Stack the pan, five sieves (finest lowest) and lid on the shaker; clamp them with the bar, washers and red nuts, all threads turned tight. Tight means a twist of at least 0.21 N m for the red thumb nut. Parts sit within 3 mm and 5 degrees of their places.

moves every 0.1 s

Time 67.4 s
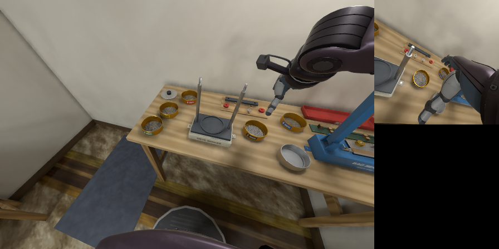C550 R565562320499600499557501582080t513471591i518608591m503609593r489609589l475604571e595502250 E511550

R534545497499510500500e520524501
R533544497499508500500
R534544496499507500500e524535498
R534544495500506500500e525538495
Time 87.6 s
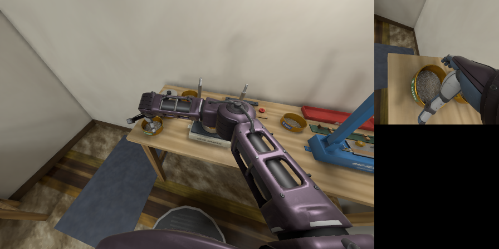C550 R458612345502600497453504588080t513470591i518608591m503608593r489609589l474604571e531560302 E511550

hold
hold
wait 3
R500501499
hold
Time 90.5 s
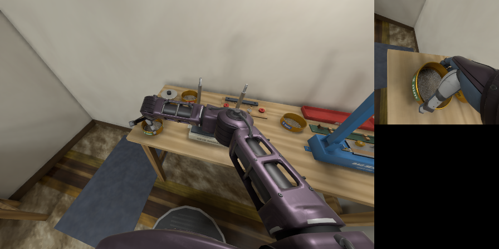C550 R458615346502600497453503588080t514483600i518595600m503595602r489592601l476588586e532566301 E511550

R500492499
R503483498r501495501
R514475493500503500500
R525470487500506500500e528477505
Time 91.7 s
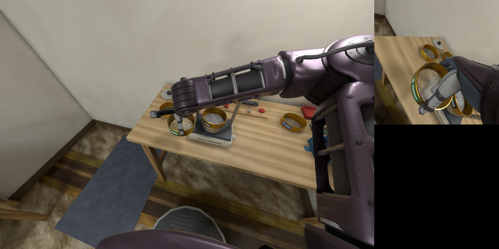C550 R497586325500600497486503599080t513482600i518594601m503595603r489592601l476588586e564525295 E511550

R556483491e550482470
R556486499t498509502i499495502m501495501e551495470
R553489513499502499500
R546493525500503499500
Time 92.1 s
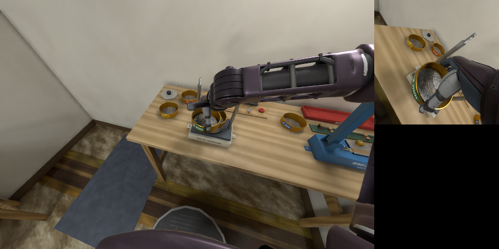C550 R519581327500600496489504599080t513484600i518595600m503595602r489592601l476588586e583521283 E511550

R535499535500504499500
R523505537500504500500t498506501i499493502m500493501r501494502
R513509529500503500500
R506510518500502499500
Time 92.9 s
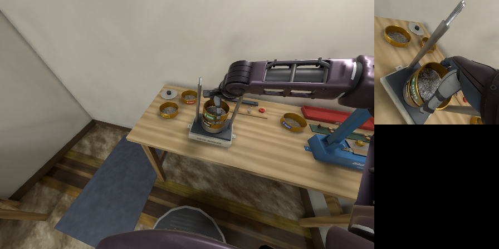C550 R529584341500600496494504600080t514483600i517595600m503595602r489592601l476588586e587527283 E511550

hold
R498500498
R498501498501500499500
R499502498
R499503499
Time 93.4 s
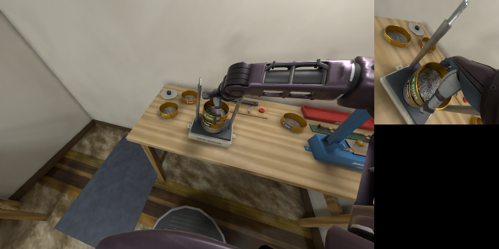C550 R529585340501600497494503600080t514483600i517595600m503595602r489592601l476588586e587527283 E511550

R499505499
R499507499
R499507499
R499506500
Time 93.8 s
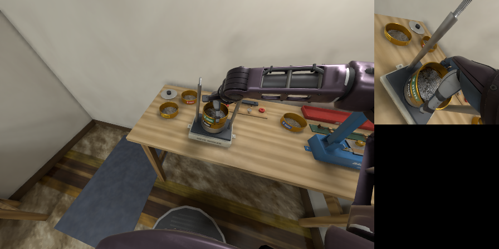C550 R529588340501600497494503600080t514483600i517595600m503595602r489592601l476588586e587529284 E511550

hold
Rt497506502i500494503r501493502
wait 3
Rt497504501i500497501m500497501r501497501
Rt500501500i500499500m500501500r500501500
R499499500t500498499i500502499m500502499r500502499l500502498
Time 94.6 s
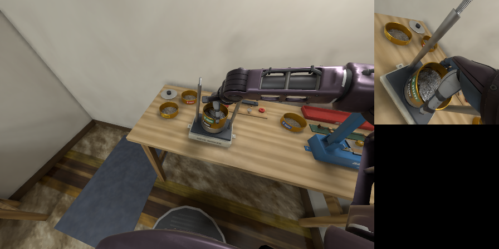C550 R529589341501600497494503600080t513482599i518595600m503595602r489592602l476588586e587529284 E511550

R499497500t501496498i500504497m500504497r500504497l500503497
R499490500t500492495i500511493m500511492r500515489l499512490
R498482500t498490492i500511492m500512492r500513491l498516486
R494472502t498494494m500508494
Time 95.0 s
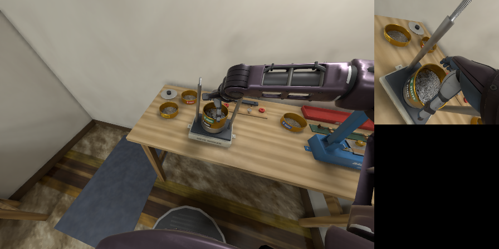C550 R529585341501600497494503600080t513473594i518605594m503605595r489605593l476598578e587527283 E511550

R489463506t499497496r500505496
R480456510
R473455512
R463464512e466481511
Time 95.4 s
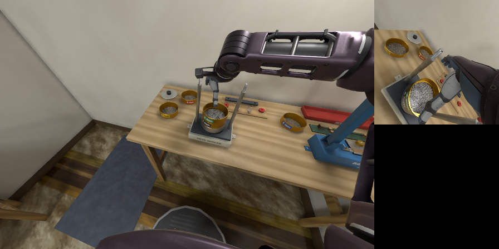C550 R522569345501600497494503600080t512471591i518608591m503608593r489609589l475604572e580520285 E511550

R456477511500501500500e460486514
R451494512500500500500e457495518
R449510514500498501500e456505520
R451523517500496501500
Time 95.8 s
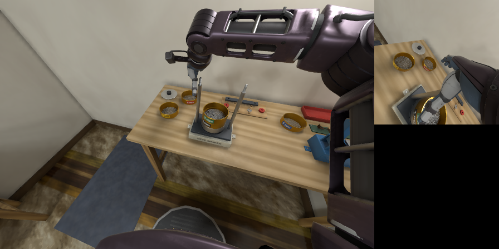C550 R503565350501600496493504600080t512471591i518608591m503608593r489610589l475604572e563518292 E511550

R456531519500494500500
R461536521501493500500
R464539522501493500500
R468541524501494501500e469546515
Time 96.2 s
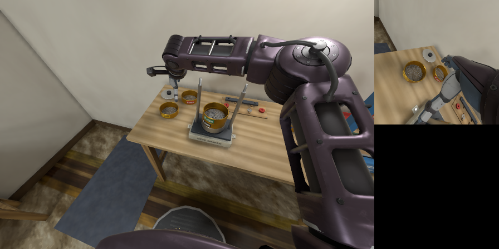C550 R487579359501600496484504599080t512471591i518608591m503608593r489610589l475604572e547528299 E511550

R472543525501494501500e470556513
R478547526501495500500e468559508
R483549525501497500500e466551502
R489548520501498500500
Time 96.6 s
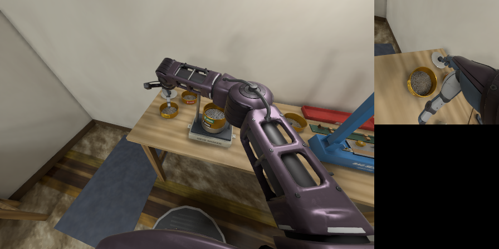C550 R477597369501600496478504597080t512471591i518608591m503608593r489610589l475604572e533550303 E511550

R494544514
R498534508
R500523504
R501511501
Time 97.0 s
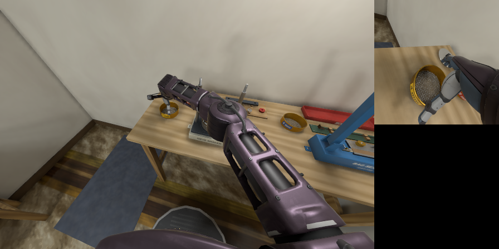C550 R475611373501600496477504597080t512471591i518608591m503608593r489610589l475604572e525560301 E511550

hold
R500500499
hold
hold
R500505499t500504504i500495504m500495504r500495504l502495505
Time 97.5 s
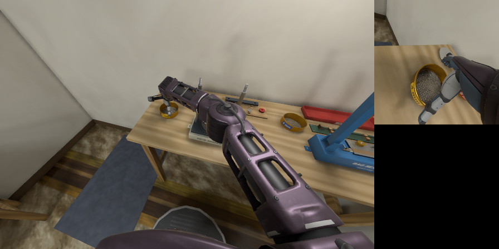C550 R476612373501600497477503597080t512471591i518608591m503608593r489610589l475604572e525560301 E511550

R500509499
R500508499i500495504m500495504r500495504l501496504
Rt500502502i500496503m500496503r500495503
hold
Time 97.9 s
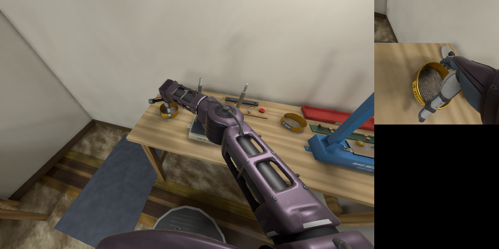C550 R476615373501600497477503597080t512475595i518602596m503602598r489603594l477597579e524562301 E511550

Rt500503501
Rt500501501i500499501
R500500500t500501501i500495503m500495503r500497503l500495504
Rt500505503i500494503
Rt500506503i500494503m500495503r500496503l500492506
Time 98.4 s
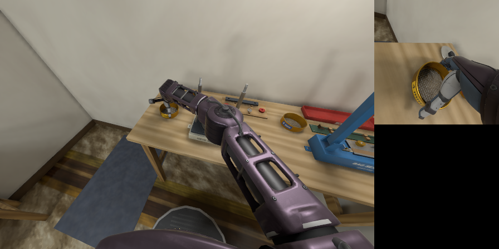C550 R476615373501600497477503597080t512478597i518597599m503597601r489599597l477592583e524562300 E511550

R500500499i500501500m500495503r500494503l500493505
R500500499t500499500m500495503r500494503
Rt500501501i500498501m500499500r500495503l500502499
Rt500507503i500495502m500499499
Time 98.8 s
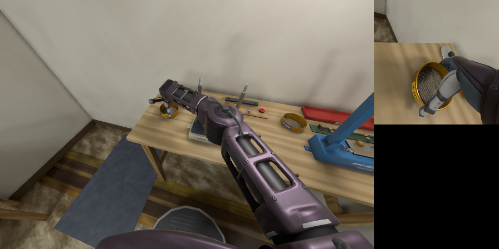C550 R476615373501600497477503597080t512479598i518598600m503595603r489593601l477586587e524562301 E511550

Rt500514505i500493503m500497500
Ri500494502r500497501
Rt500513504i500491504m500492503r500495501l500498501
Rt500514504
R499499499
R500492499t499514504m500493501r501497501
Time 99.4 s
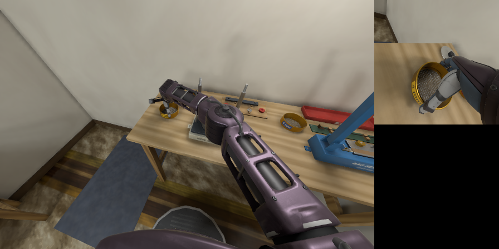C550 R476615373501600497477503597080t513483600i518596601m503595603r489592601l477587586e524562301 E511550

R500483499
R500468499
R499456497t497512503i499490503r501496501
R500447495
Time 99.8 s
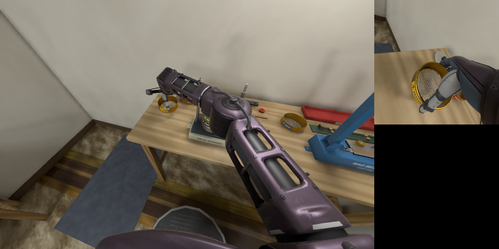C550 R476601373501600497477503597080t513483600i518596600m503595603r489592601l477587586e527556302 E511550

R503445493e510467503
R512449494500501500500e517469502
R523455496500503500500e524472501
R537464497499504500500
